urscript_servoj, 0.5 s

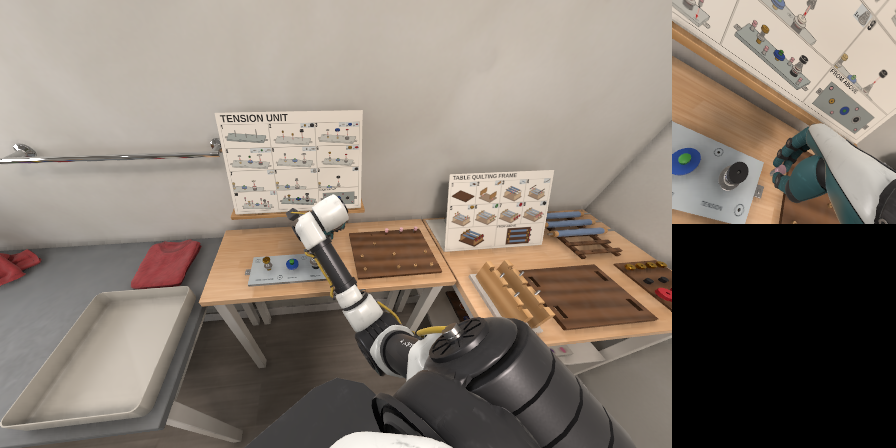R joints 21 12 105 -11 -95 35, 500 -354 942, 0 1 -100, 77 -64 0, 5, tips 15 35 124, 24 54 125, 7 55 125, -10 43 56, -22 42 51. Torso joints 375. Base. Head -37 41. Camera 70 -56 1483, 59 -45 -67, -60 -80 1
servoj([0.3651, 0.2063, 1.8339, -0.1902, -1.6602, 0.6052])
rq_move(242)
set_thumb([0.015, 0.035, 0.124])
set_index([0.024, 0.054, 0.125])
set_middle([0.007, 0.055, 0.125])
set_ring([-0.010, 0.043, 0.056])
set_little([-0.022, 0.042, 0.051])
set_torso([0.375])
set_base([0.000, 0.000, 0.0000])
set_head([-0.6418, 0.7193])

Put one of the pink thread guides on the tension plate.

servoj([0.3650, 0.2084, 1.8330, -0.1876, -1.6596, 0.6061])
rq_move(255)
set_thumb([0.014, 0.041, 0.122])
set_index([0.023, 0.052, 0.124])
set_middle([0.006, 0.050, 0.123])
set_ring([-0.011, 0.044, 0.056])
set_little([-0.021, 0.042, 0.051])
set_base([-0.014, 0.010, 0.1808])
